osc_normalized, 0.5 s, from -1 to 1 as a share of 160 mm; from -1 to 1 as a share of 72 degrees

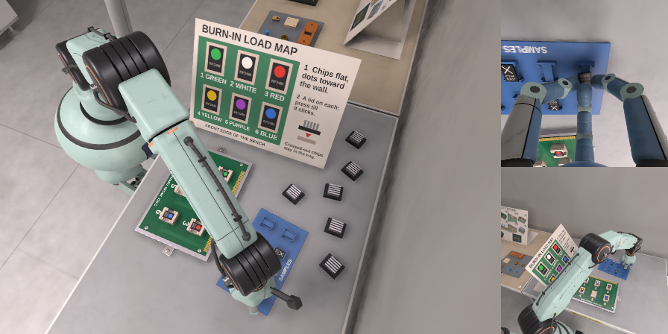R 497 -361 35, 0 -2 -100, -65 -76 2, 13, tips 0 -16 146, 16 9 148, 8 -4 131. Camera 548 -448 790, -18 44 -88, 95 31 -4

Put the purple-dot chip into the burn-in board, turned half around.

[-0.415, 0.247, 0.114, -0.004, 0.021, 0.665, 1.00, 0.000, 0.000, 0.000, 0.000, 0.000, 0.000, 0.000, 0.000, 0.000]
